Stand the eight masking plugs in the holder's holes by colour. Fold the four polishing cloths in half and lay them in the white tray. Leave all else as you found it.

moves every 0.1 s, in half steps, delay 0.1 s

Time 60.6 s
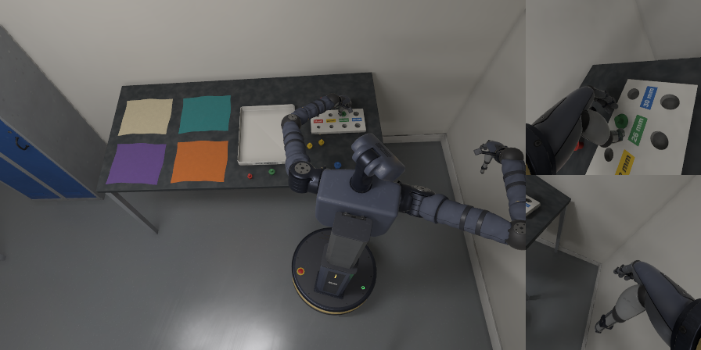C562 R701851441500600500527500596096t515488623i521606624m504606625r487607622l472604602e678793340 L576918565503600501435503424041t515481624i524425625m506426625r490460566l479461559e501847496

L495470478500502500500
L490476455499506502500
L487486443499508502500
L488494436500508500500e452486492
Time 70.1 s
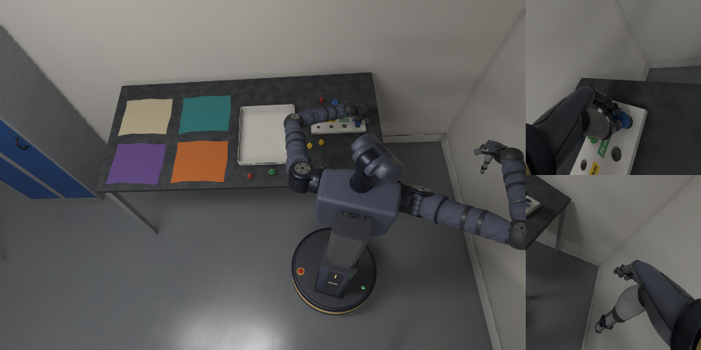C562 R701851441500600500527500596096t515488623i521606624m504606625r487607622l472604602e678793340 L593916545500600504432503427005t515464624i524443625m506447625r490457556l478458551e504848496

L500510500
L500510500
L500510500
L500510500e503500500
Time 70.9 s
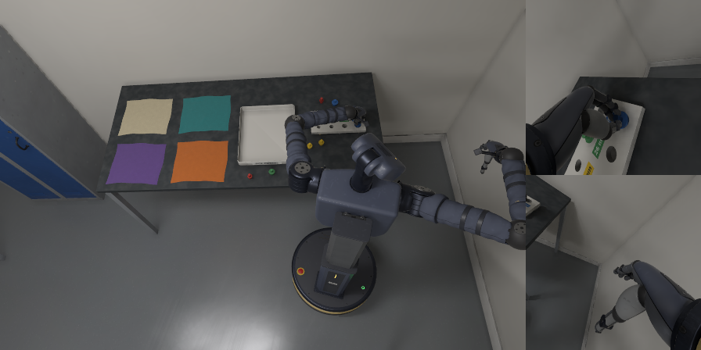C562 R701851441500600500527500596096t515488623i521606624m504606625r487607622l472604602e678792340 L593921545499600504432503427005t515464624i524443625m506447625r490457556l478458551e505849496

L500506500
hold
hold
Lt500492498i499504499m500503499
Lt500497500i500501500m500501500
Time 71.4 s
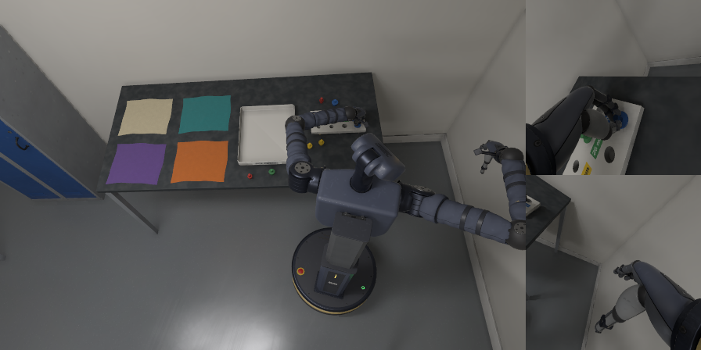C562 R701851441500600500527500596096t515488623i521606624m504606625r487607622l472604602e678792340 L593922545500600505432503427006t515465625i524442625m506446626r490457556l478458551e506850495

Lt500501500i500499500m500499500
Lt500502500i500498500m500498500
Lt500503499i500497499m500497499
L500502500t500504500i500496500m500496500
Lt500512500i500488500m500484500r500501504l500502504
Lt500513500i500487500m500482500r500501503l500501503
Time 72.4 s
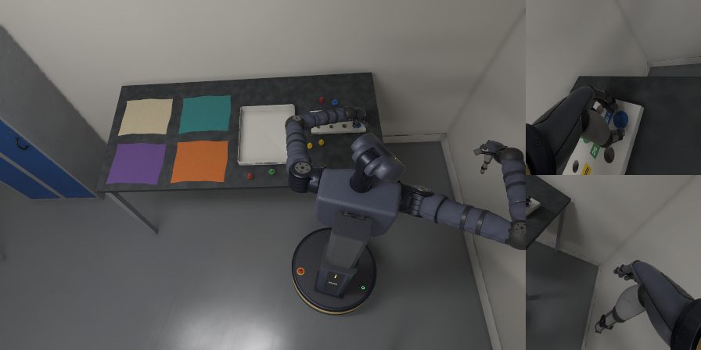C562 R701851441500600500527500596096t515488623i521606624m504606625r487607622l472604602e678792340 L593922545500600505432503427040t515481624i523426625m506426625r490459563l478460558e506850495

Lr500500502
Lr500500502
Lr500500502l501500501
hold
Ll500501501
L498498499l500501501
L498490499
L500480500
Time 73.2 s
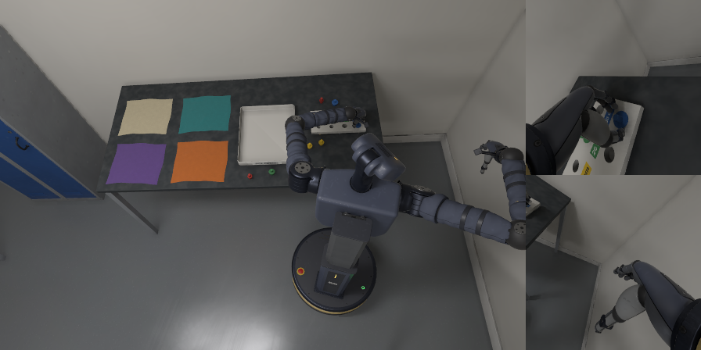C562 R701851441500600500527500596096t515488623i521606624m504606625r487607622l472604602e678792340 L593921545499600505432503427040t515481624i523426625m506426625r490459566l478461560e505850495

L500472500
L496468499
L479470491
L460476483498498499500
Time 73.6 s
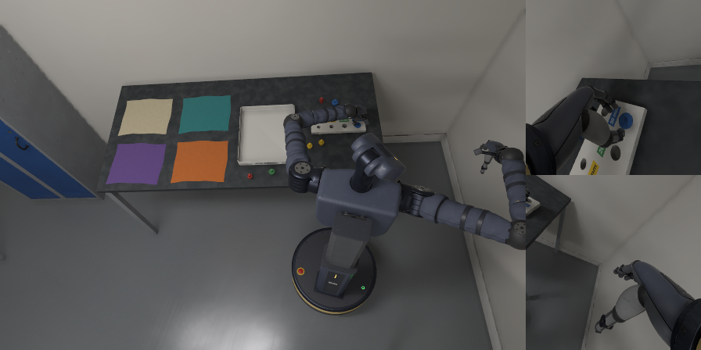C562 R701851441500600500527500596096t515488623i521606624m504606625r487607622l472604602e678792340 L591915544499600505432503427040t515481624i523426625m506426625r490459566l478461560e502847496

L445486475
L438496472497498500500e435488491
L431500467497498500500e431488487
L427500466497496500500e426492480
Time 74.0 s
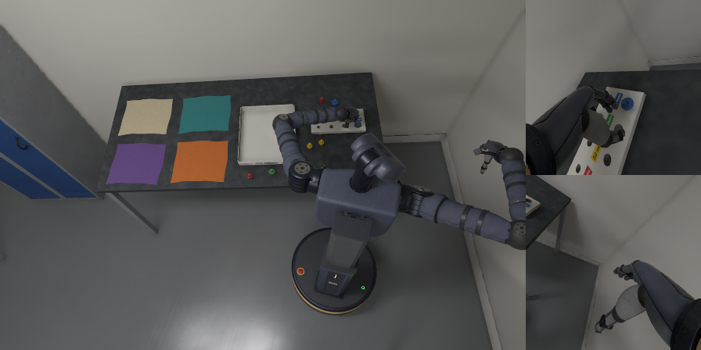C562 R701851441500600500527500596096t515488623i521606624m504606625r487607622l472604602e678793340 L578913538500600504433503426040t515481624i523426625m506426625r490459566l478461560e487844494

L421502464e425496475
L420504462497498500500e423490470
L421504464497498500500e429494467
L424502466497498500500e431492464
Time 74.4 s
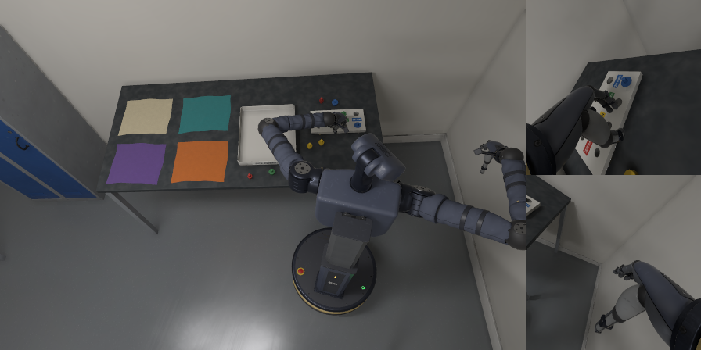C562 R701851441500600500527500596096t515488623i521606624m504606625r487607622l472604602e678793340 L561914530500600503435502424040t515481624i523426625m506426625r490459566l478461560e471843487

L431502467497496500500
L437504469
L442510473497498500500
L449518476
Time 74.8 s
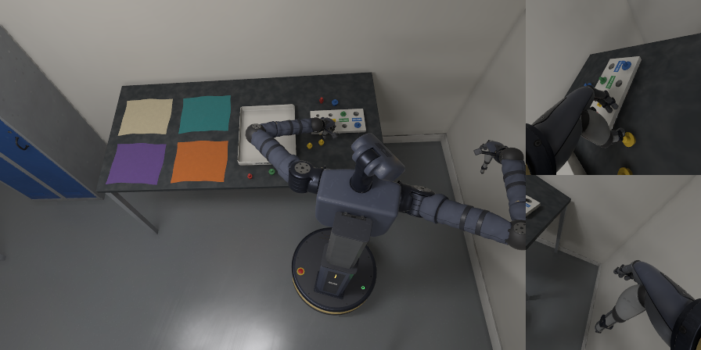C562 R701851441500600500527500596096t515488623i521606624m504606625r487607622l472604602e678793340 L545915522500600501437501423040t515481624i523426625m506426625r490459566l478461560e458842479

L466526485
L481530492
L494528498497498500500
L498526499
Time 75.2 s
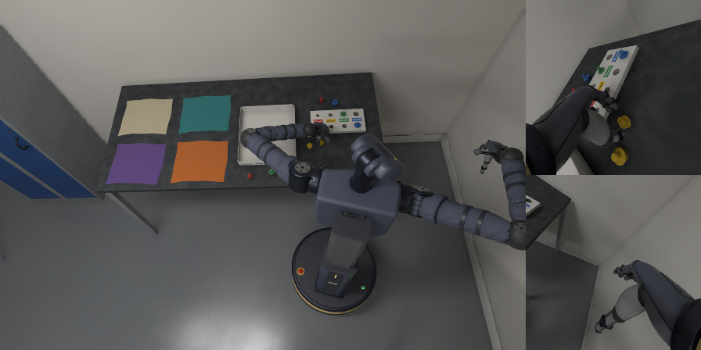C562 R701851441500600500527500596096t515488623i521606624m504606625r487607622l472604602e678793340 L542921521500600500437500422040t515481624i523426625m506426625r490459566l478461560e455843476

L500520500500500500500
L500514500
hold
hold
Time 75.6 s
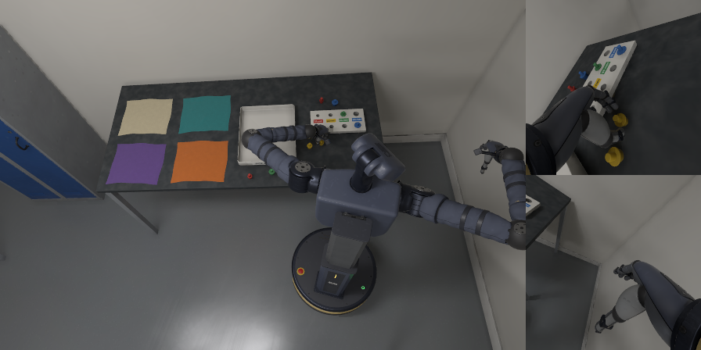C562 R701851441500600500527500596096t515488623i521606624m504606625r487607622l472604602e678793340 L542924521500600500437500422040t515481624i523426625m506426625r490459566l478461560e456845476

hold
L500500500t500496500i500504500m500505500
hold
Lt500496500i500504500m500505500
Lt500497500i500504500m500505500
Lt500497500i500504500m500505500
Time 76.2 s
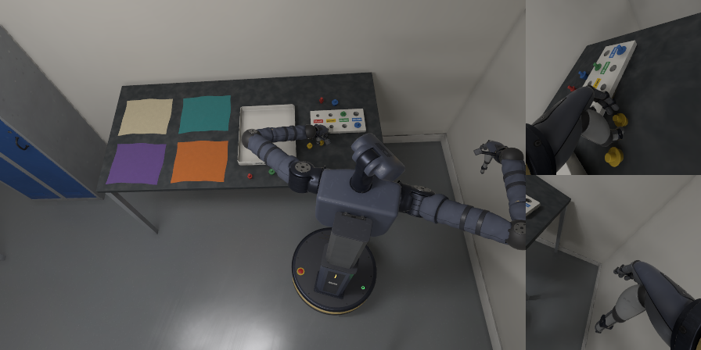C562 R701851441500600500527500596096t515488623i521606624m504606625r487607622l472604602e678793340 L542924521500600500437500422031t515477624i523430625m506431625r490459566l478461560e456845476

Lt500497500i500504500m500505500
Lt500497500i500504500m500505500
Lt499496500i500504500m500505500
Li500504500m500505500
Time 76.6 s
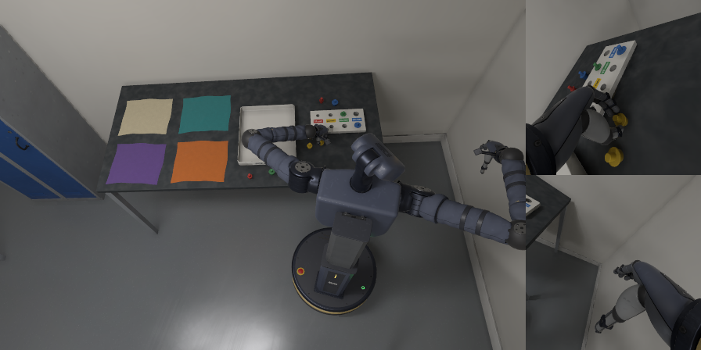C562 R701851441500600500527500596096t515488623i521606624m504606625r487607622l472604602e678793340 L542924521500600500437500422021t515473624i523436625m506438626r490459566l478461560e456845476

Lt500496500i500504500m500505500
Lt500496500i500504500m500505500
Lt500496500i500504500m500506500
Lt500496500i500504500m500506499
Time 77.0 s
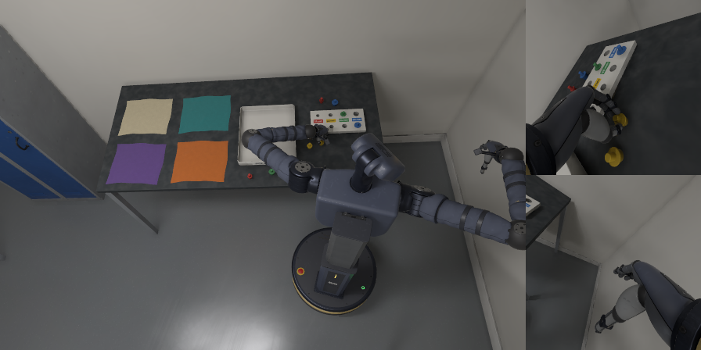C562 R701851441500600500527500596096t515488623i521606624m504606625r487607622l472604602e678793340 L542924521500600500437500422012t515469624i523440625m506443626r490459566l478461560e456845476

Lt500496500i500504500m500505499
Lt500501500i500505500m500500499
Li500503500
Lt500493498i500501499m500503498
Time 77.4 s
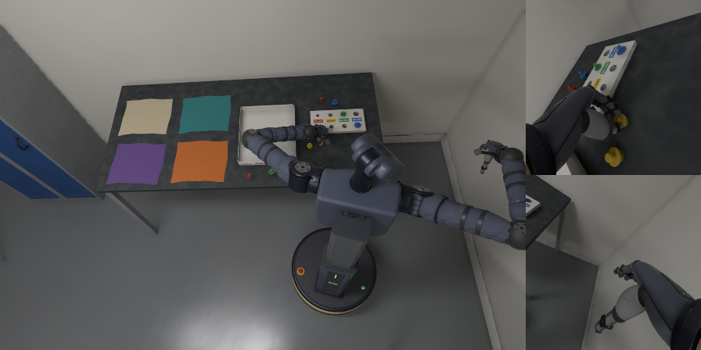C562 R701851441500600500527500596096t515488623i521606624m504606625r487607622l472604602e678793340 L542924521500600500437500422008t515469625i524444626m506446625r490459566l478461560e456845476

Lt501487496i499502498m500506498r500500497l501500497
Lt501491498i499501499m500504499
L500496500t501491498i499504499m499504499r500500497
L500490500t501491498i499505499m499505498r500500497l501499497
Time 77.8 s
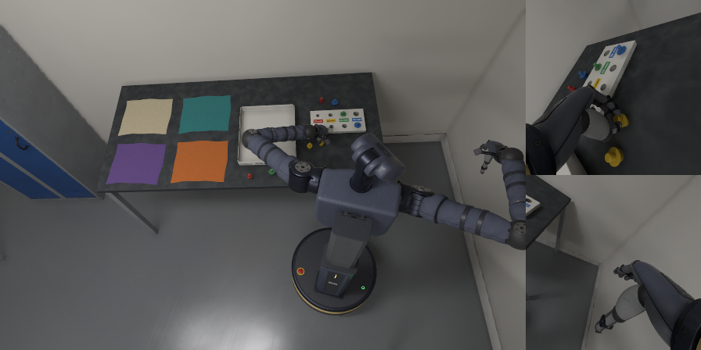C562 R701851441500600500527500596096t515488623i521606624m504606625r487607622l472604602e678793340 L542924521500600500437500422006t516466624i524443625m506447625r490460563l479461557e456845476

L500482500i499506498
L500472500t500491498m500505498r500500497
L502462501r500499497l500500498
L503452505e495470503
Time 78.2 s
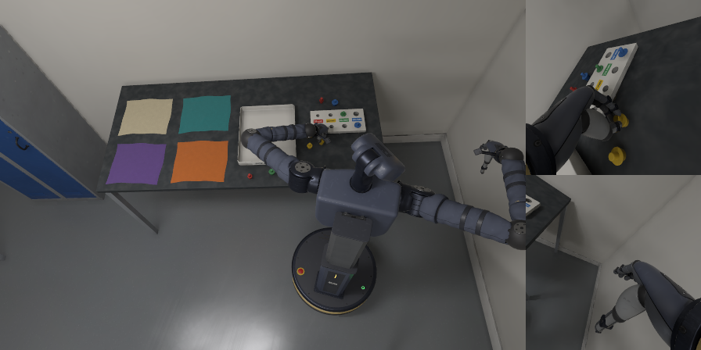C562 R701851441500600500527500596096t515488623i521606624m504606625r487607622l472604602e678793340 L542919521500600500437500422005t515466624i524444625m506448625r490460560l479460554e455843476

L504450511t500490497r500499497l500500498e496470505
L505456519500498500500
L511470530
L517486545500498500500r500499499l500499499
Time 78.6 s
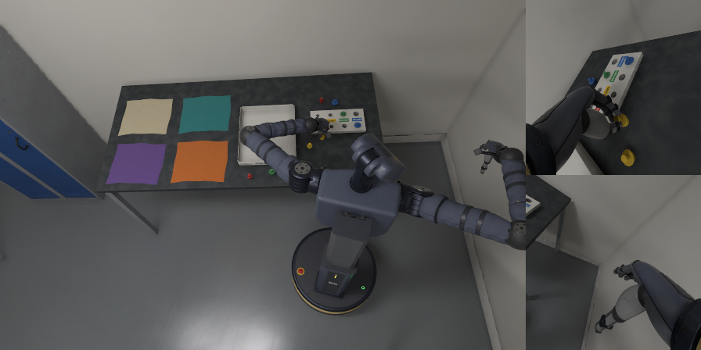C562 R701851441500600500527500596096t515488623i521606624m504606625r487607622l472604602e678793340 L543909524500600500438500422005t515466624i524444625m506448625r490459557l479460552e456838478

L522496565500496500500
L529500581500496500500
L534500590500496500500
L536500595500494500500t500488496i499507497m499506497r499499499l500499499e565498541
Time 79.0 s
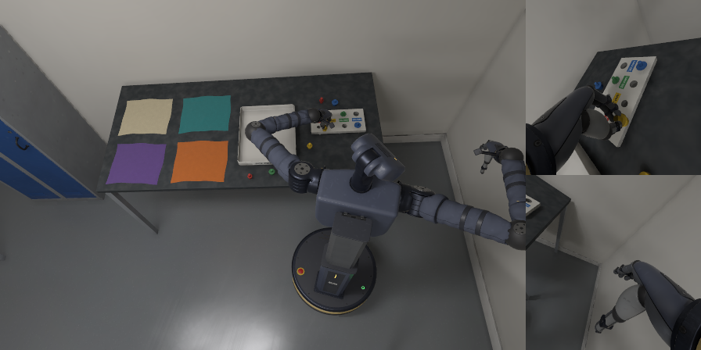C562 R701851441500600500527500596096t515488623i521606624m504606625r487607622l472604602e678793340 L548908539500600500440500420005t515466624i524444625m506448625r490458556l478459551e466839485

L533500592t501487495i498508497e569496539
L529498584503496500500t501486495m499507496
L523500566503496500500
L516504547502496501500t501487496m500506497
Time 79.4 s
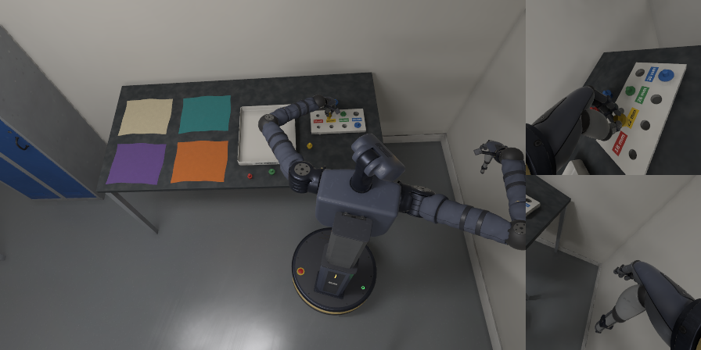C562 R701851441500600500527500596096t515488623i521606624m504606625r487607622l472604602e678793340 L556908560500600500443500418003t515465624i524443625m505450624r490457556l478458551e480839492

L510512532i498509497m500504498
L508522522t500489497i499508497m501503499
L504528514501498498500t500492497i499507497m500502499
L502524507t500492498
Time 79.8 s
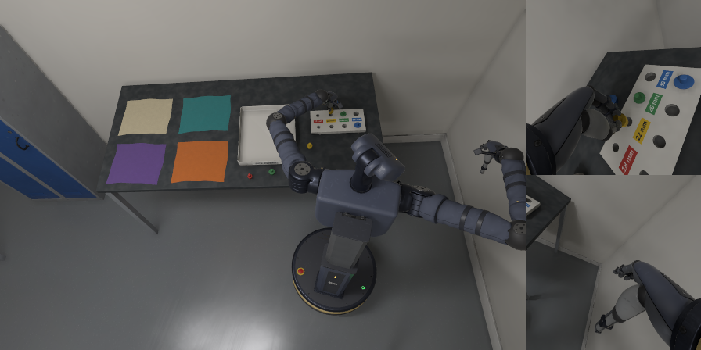C562 R701851441500600500527500596096t515488623i521606624m504606625r487607622l472604602e678793340 L557912565500600500444499417003t515465624i524443625m506450624r490457556l478458551e486842494

L500514503i498507498
Lm500502499
hold
L500500500
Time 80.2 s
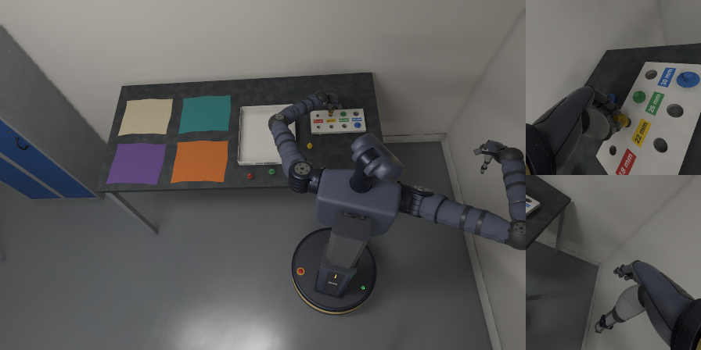C562 R701851441500600500527500596096t515488623i521606624m504606625r487607622l472604602e678793340 L558914565500600500444500417004t515466624i524443626m506450624r490457556l478458551e487843494

hold
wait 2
L500502500
L500504500500500497500
L499508502498500496500
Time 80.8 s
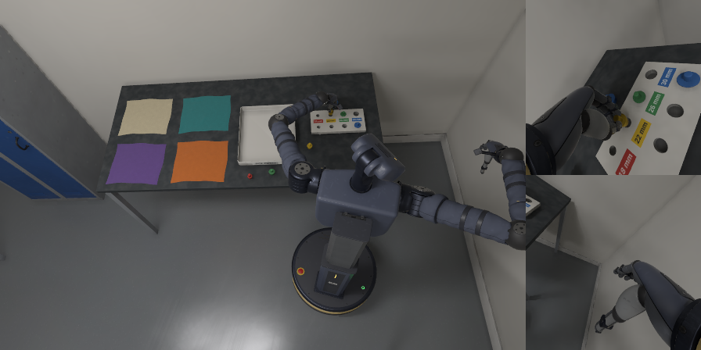C562 R701851441500600500527500596096t515488623i521606624m504606625r487607622l472604602e678793340 L558915565501600500444500417004t515466624i524443626m506450624r490457556l478458551e487844494

L497510503497500495500
L499510502
L498512499
L501510498
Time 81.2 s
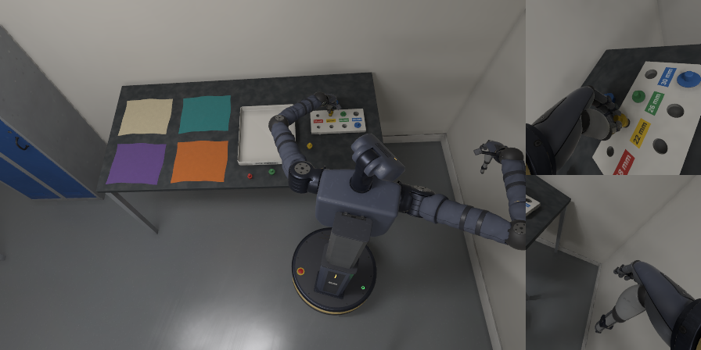C562 R701851441500600500527500596096t515488623i521606624m504606625r487607622l472604602e678793340 L558917566503600498444501417004t515465624i524443626m506450624r490457556l478458551e487845494

L500510500
L500510500
L500512500
L500514500
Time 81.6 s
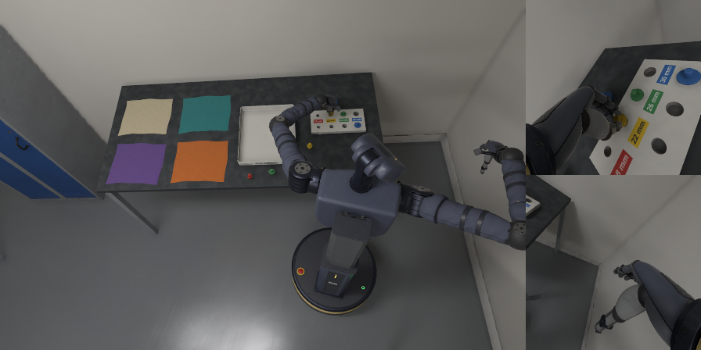C562 R701851441500600500527500596096t515488623i521606624m504606625r487607622l472604602e678793340 L558920566503600498444501417004t515465624i524443626m506450624r490457556l478458551e488847493

L500514500
L500510500
L500506500
hold
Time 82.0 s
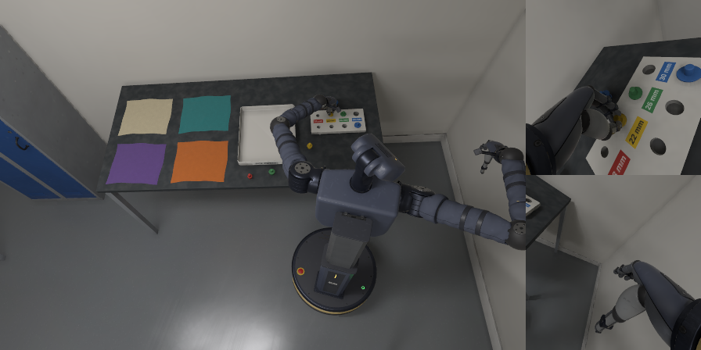C562 R701851441500600500527500596096t515488623i521606624m504606625r487607622l472604602e678793340 L558922566503600498444501417004t515466624i524444626m506450624r490457556l478458551e488848493

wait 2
Lt500495499i499504499m500501500
Lt501500500i500500501m500500501
Lt500502500i500498500m500498500
L498504499t500503500i500497500m500497500
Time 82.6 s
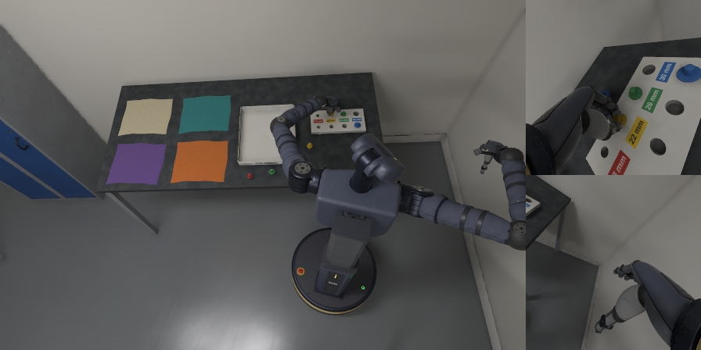C562 R701851441500600500527500596096t515488623i521606624m504606625r487607622l472604602e678793340 L558922566503600499444501417006t516467625i524442627m506449625r490457556l478458551e488848493

Lt500504500i500495500m500495500
Lt500507500i500491500m500487501r500501502l500501501
Lt500514500i500486499m500483500r501503503l501502505
Lt500510500m500483500r500502506l500501504
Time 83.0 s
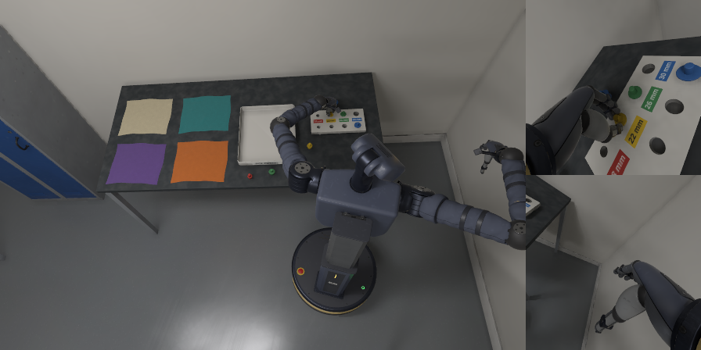C562 R701851441500600500527500596096t515488623i521606624m504606625r487607622l472604602e678793340 L558922566503600498444501417030t515477625i524430626m506434625r490459558l478460553e488848493

Lr500501504l501502504
Lm501494500l501501504
Lr500500502l501501504
Lr500500502
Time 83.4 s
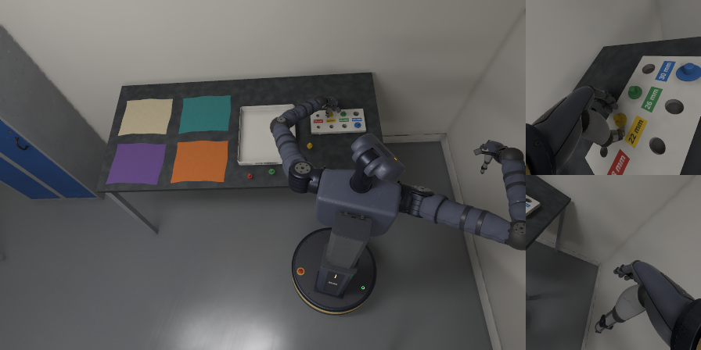C562 R701851441500600500527500596096t515488623i521606624m504606625r487607622l472604602e678793340 L558922566503600498444501417040t515481625i524426625m506426625r490460562l479461558e488848493

Lr500500502
Lr500500502l500500501
Lr500500502
Lr500500502
hold
L500494500
L500484500
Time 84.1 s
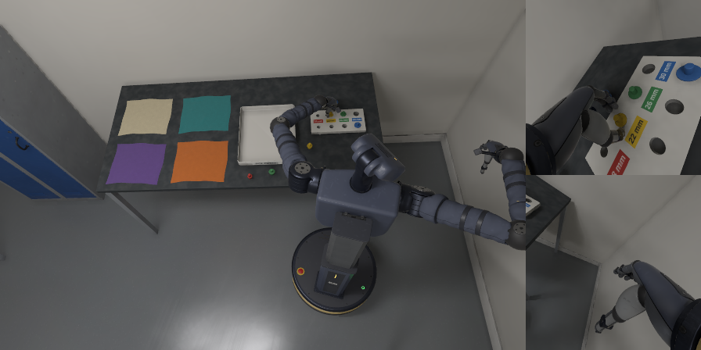C562 R701851441500600500527500596096t515488623i521606624m504606625r487607622l472604602e678793340 L558921566503600499444501417040t515481625i524426625m507425625r490460566l479461559e488848493

L500474500e495480503
L498468499
L492468488
L481472469
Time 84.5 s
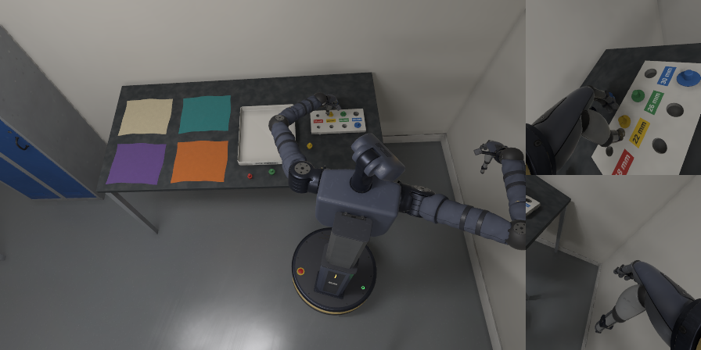C562 R701851441500600500527500596096t515488623i521606624m504606625r487607622l472604602e678793340 L556915564503600499444501417040t515481625i524426625m507425625r490460566l479461559e485844493

L469482453
L462492445
L460498438499500502500
L455500432500500503500
